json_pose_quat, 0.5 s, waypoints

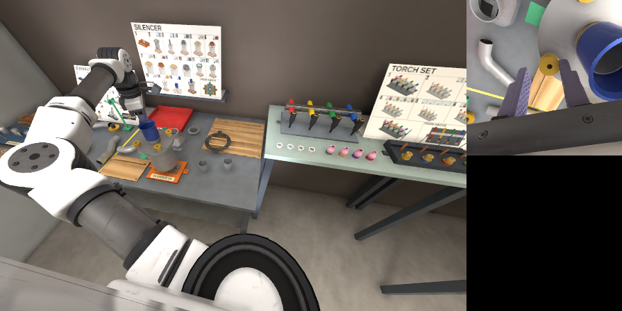R 678 451 223, 0 0 -100, -82 -57 0, 35. Base. Head 11 49. Camera 247 15 611, 65 13 -75, 20 -98 0
{"arm": {"position": [0.678, 0.451, 0.223], "rotation": [0.000, -0.886, 0.464, 0.003], "gripper": 0.035}, "base": [0.000, 0.000, 0.000], "head": [0.199, 0.848]}

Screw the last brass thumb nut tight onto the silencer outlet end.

{"arm": {"position": [0.673, 0.446, 0.210], "rotation": [0.004, -1.000, 0.006, 0.004], "gripper": 0.000}, "head": [0.198, 0.848]}
